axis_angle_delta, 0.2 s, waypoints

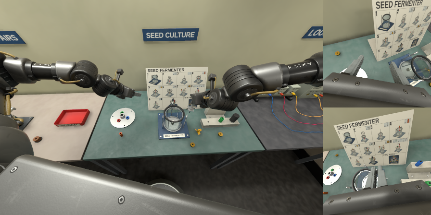R 569 -73 286, 71 31 -64, 40 -92 0, 6. L 577 280 245, 66 -23 -71, -33 -94 0, 75. Base. Camera 126 15 686, 63 13 -76, 20 -98 0

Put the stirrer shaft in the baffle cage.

right position: -2.0 8.2 1.5; rotation: 0.08 0.68 0.73 0.5; gripper: 0.0
left position: 0.0 0.0 0.0; rotation: 0.04 0.83 -0.55 0.3
